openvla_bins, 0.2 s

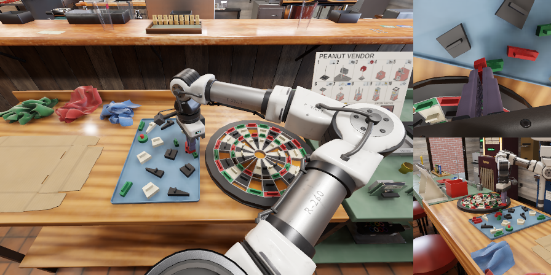R -52 28 607, 0 72 70, -49 -61 62, 4. Base. Camera 526, 0 -72 -69

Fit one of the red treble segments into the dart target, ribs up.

154 128 125 128 86 88 0 128 128 128
